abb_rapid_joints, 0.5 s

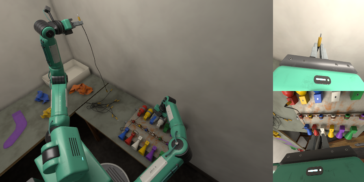R joints 105 11 -120 60 -34 89 25, 638 -32 197, -48 21 -85, 14 -94 -31, 22. L joints 113 57 -32 87 54 -95 -140, 529 536 804, 98 14 -16, 20 -89 42, 10. Torso joints 628. Base. Camera 154 -285 1145, 48 44 -76, 69 -73 1
T_ROB_R: MoveAbsJ [104.7,10.7,-120.0,60.5,-34.4,89.0,25.3], vmax, fine, tool0;
T_ROB_R: g_MoveTo 21.9;
T_ROB_L: MoveAbsJ [113.3,56.6,-31.9,87.0,54.0,-95.5,-139.9], vmax, fine, tool0;
T_ROB_L: g_MoveTo 9.5;
Set_torso [627.8];
Set_base [0.0,0.0,0.0];

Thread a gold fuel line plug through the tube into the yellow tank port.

T_ROB_L: g_MoveTo 0.0;
Set_base [0.0,-0.2,0.0];
